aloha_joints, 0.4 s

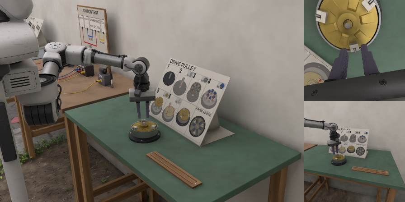R joints -72 108 93 113 -106 -80 -104, 677 117 78, 0 -1 -100, -91 41 -1, 25. Torso joints 628. Base. Camera 104 -1110 676, 42 83 -37, 89 -46 -4
[-1.263, 1.877, 1.632, 1.973, -1.843, -1.391, -1.821, 0.23, 0.628, 0.000, 0.000, 0.000]

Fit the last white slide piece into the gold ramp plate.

[-1.340, 1.898, 1.415, 2.118, -1.792, -1.489, -1.759, 0.59, 0.626, 0.000, 0.000, 0.000]
